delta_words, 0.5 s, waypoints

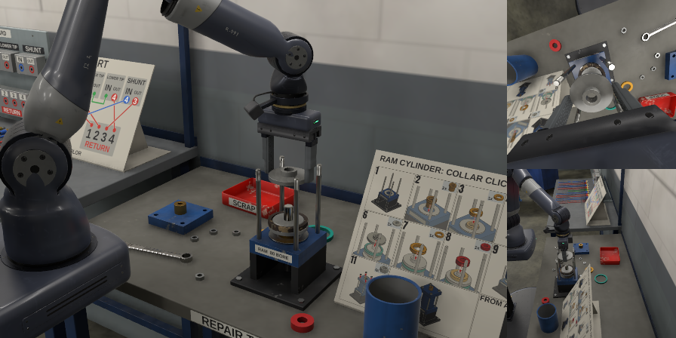R 61 429 1091, 0 100 0, -83 0 56, 78. Base. Camera 665, -1 36 93, 100 2 0

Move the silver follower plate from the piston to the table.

R left 21 up 47 away 18 tipaway 0 close 15 B500500500
